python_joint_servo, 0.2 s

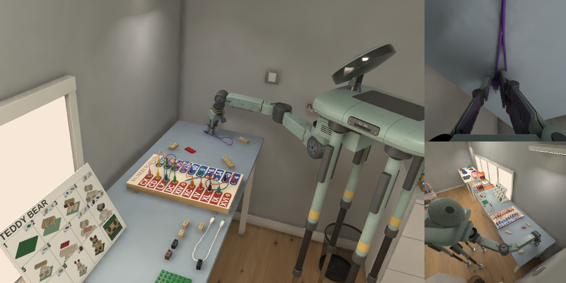R joints 22 92 -89 56 -97 80 -146, 956 64 806, 26 0 -97, 1 100 0, 19. Torso joints 596. Base. Camera -531 1322 1749, 67 -57 -47, -62 -78 7
arm.servo_j([0.388, 1.610, -1.552, 0.970, -1.698, 1.391, -2.543])
arm.gripper.move(0.019)
torso.move(0.596)
base.move(0.000, 0.000, 0.000)

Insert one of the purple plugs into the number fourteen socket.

arm.servo_j([0.387, 1.607, -1.557, 0.972, -1.702, 1.387, -2.536])
